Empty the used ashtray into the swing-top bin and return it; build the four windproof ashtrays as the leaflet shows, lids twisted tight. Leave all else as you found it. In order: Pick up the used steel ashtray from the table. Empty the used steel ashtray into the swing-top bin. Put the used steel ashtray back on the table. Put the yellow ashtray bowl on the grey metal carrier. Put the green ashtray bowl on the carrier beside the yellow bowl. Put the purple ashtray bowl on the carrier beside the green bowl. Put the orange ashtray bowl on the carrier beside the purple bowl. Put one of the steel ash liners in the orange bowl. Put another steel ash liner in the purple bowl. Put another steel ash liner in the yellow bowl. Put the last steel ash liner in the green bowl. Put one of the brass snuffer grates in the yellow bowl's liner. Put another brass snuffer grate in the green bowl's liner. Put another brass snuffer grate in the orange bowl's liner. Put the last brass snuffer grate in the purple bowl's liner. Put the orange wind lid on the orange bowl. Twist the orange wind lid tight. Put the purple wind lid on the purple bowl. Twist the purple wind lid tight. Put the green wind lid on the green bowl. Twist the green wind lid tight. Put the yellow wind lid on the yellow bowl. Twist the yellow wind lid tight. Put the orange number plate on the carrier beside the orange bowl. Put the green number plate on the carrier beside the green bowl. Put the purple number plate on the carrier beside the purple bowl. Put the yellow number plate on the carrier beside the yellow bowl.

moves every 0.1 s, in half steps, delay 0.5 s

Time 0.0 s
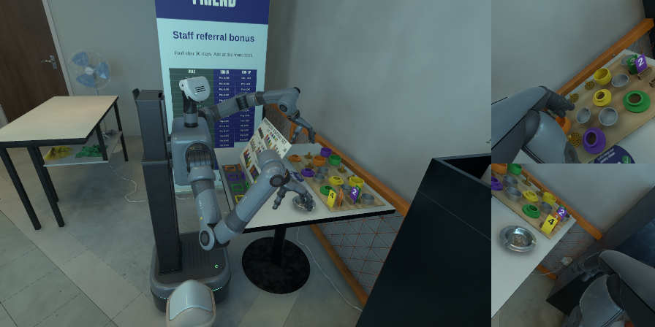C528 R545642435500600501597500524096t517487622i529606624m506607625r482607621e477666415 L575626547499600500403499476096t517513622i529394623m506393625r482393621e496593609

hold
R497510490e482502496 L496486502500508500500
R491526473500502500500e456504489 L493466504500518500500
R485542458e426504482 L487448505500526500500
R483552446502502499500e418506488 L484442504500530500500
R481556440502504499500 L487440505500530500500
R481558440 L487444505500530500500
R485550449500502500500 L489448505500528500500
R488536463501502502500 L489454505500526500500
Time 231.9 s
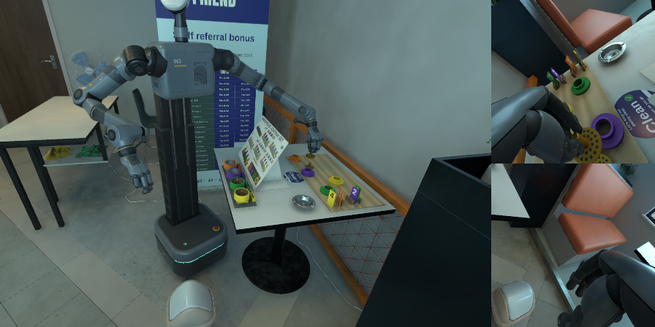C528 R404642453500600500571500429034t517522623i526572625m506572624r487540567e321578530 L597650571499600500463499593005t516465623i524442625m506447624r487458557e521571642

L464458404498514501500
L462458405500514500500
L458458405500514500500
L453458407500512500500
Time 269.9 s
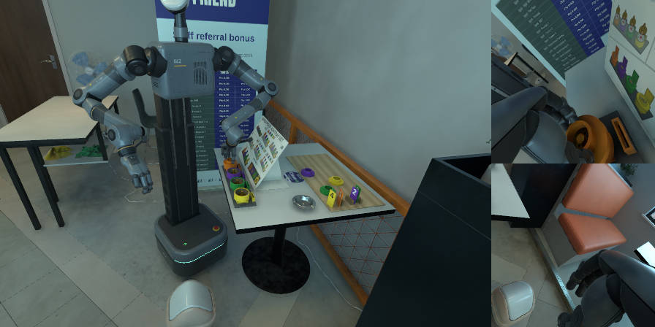C528 R404642454500600500571500429034t517522623i526572625m506572624r487540567e321578529 L481665564499600502545502411038t523482623i526425625m506430624r486457557e531575603

L503500501t498505500i500496500m500494500r500500501
L504500503t496507500i501492500m500488500r500501505
L504500503t495504500i501494500m500487500
L503496501i500498500m500493500r500501505
L501482502t497500500m500499500r500501505
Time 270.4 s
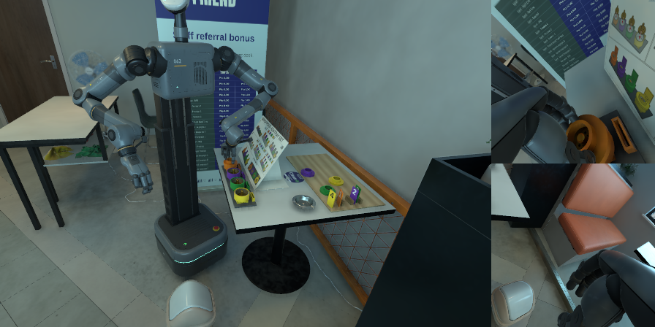C528 R404642453500600500571500429034t517522623i526572625m506572624r487540567e321578529 L480665564499600502544502410042t524484624i526423625m506428624r486457557e531575603

L503466496500498500500t498501500i500499500m500501500
L510460479500488500500i500499500r500501503
L519460459500476500500m500499500r500501502
L529460442500468500500
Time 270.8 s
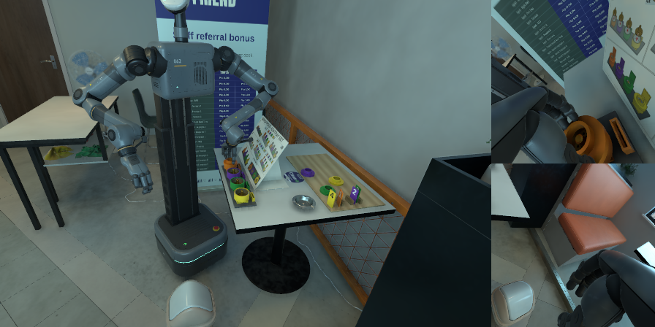C528 R404642453500600500571500429034t517522623i526572625m506572624r487540567e321578530 L481665564499600502543502410057t520490624i527416625m506417624r487458560e531575603

L534460435500464500500
L538460433500462500500
L541458432500462500500
L545458430500462500500
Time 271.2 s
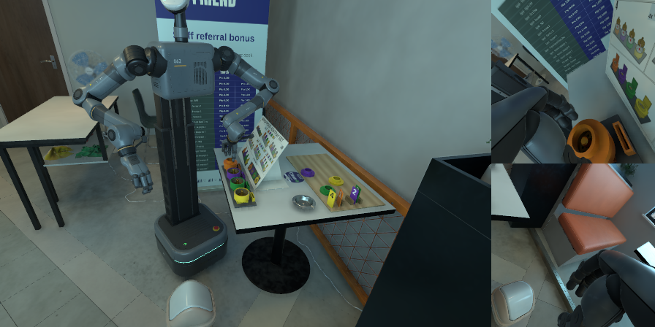C528 R404642454500600500571500429034t517522623i526572625m506572624r487540567e321578530 L482659562499600501546502411059t517491624i527416625m506416624r487459565e533572604

L547458429500464500500
L551458429500464500500
L556458429500462500500
L560458429500462500500e506480472
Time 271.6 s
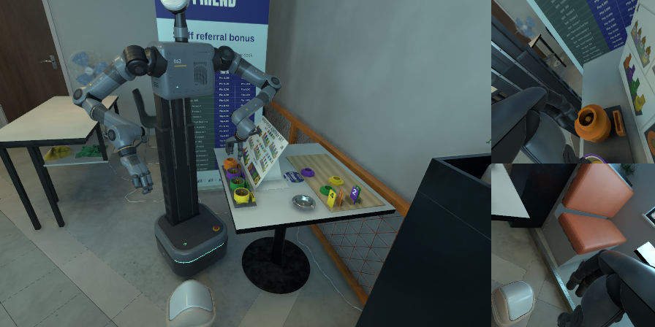C528 R404642453500600500571500429034t517522623i526572625m506572624r487540567e321578530 L489650549499600501568501427059t517491624i527415625m506415624r487460567e534568602

L563458430500462500500
L570458430500462500500
L574458433500464500500
L580460437499464498500
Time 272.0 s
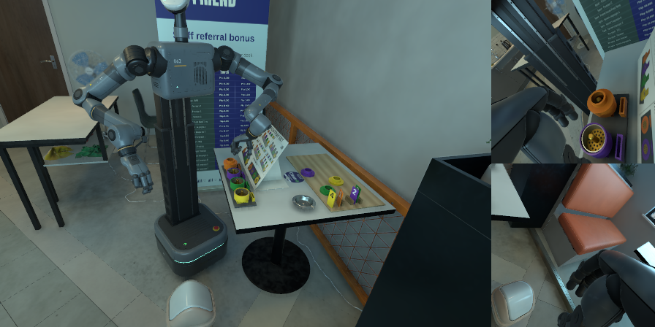C528 R404642453500600500571500429034t517522623i526572625m506572624r487540567e321578530 L498642535499600501584502445059t517491624i527415625m506415624r487460567e536565598

L587464442499462498500
L593468453499462498500e500478469
L597474461499462498500e500476469
L599482474499462498500
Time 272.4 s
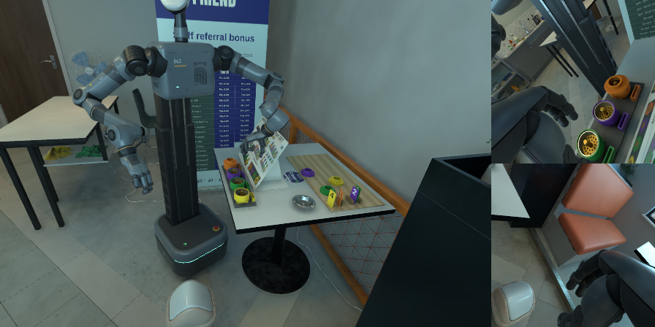C528 R404642453500600500571500429034t517522623i526572625m506572624r487540567e321578530 L511633520498600502596502472059t517491624i527415625m506415624r487460567e536562591

L600490489500462500500
L600502507499464498500
L596512521499464498500
L588522536499462498500
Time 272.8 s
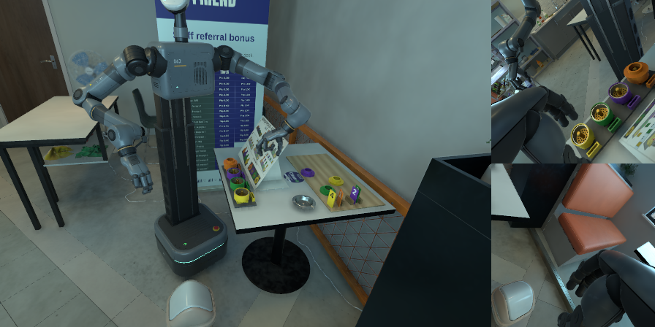C528 R404642453500600500571500429034t517522623i526572625m506572624r487540567e321578530 L532624505498600502600502503059t517491624i527415625m506415624r487460567e536558584

L579528545499462498500
L570536554500462500500
L563540558500462500500e508508537
L557544563502462499500e508508546
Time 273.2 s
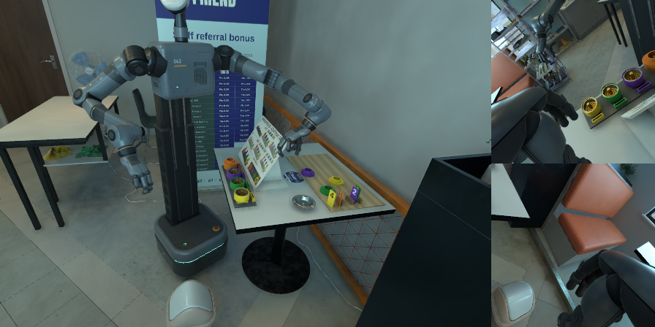C528 R404642453500600500571500429034t517522623i526572625m506572624r487540567e321578530 L554622502498600501595502531059t517491624i527415625m506415624r487460567e535555579

L551546564501464497500e506512551
L544548565499464498500
L539548568500462500500
L534550566500462500500
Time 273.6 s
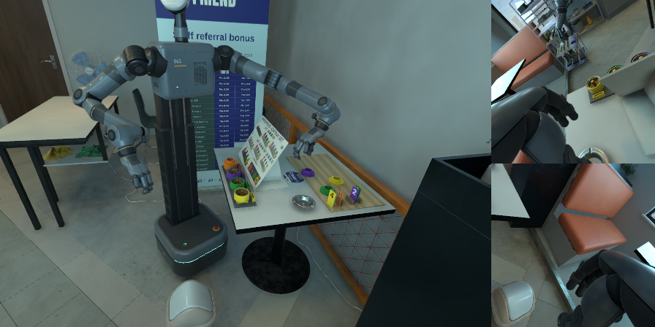C528 R404642453500600500571500429034t517522623i526572625m506572624r487540567e321578530 L571627511498600500582501557059t517491624i527415625m506415624r487460567e536557582

L530550563500462500500
L527550565500462500500
L526550563499464498500
L520554562499464498500
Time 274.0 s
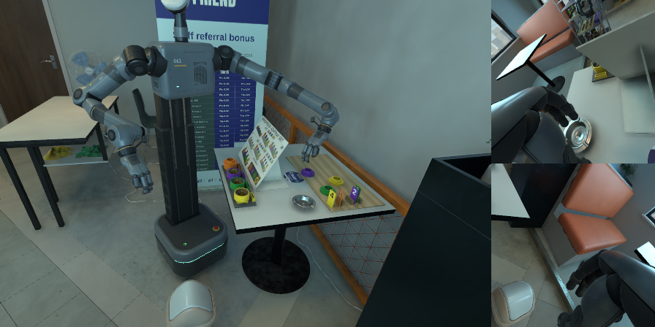C528 R404642453500600500571500429034t517522623i526572625m506572624r487540567e321578530 L581636523499600501566500575059t517491624i527415625m506415624r487460567e537559592

L518554561500462500500e491512540
L514556558500462500500e493512535
L515556555500464500500
L508552543500472500500
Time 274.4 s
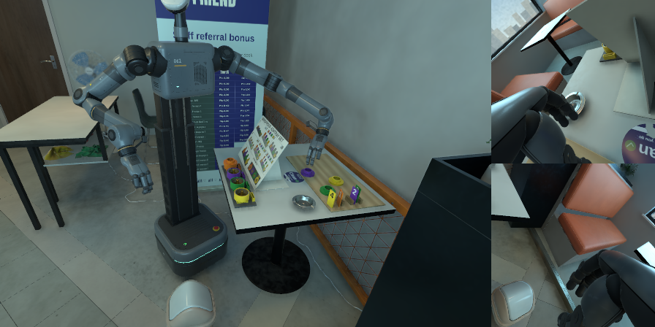C528 R404642453500600500571500429034t517522623i526572625m506572624r487540567e321578530 L589648539498600500538500592059t517491624i527415625m506415624r487460567e537563604

L506544529502480499500
L503526514502488499500
L502508504
hold
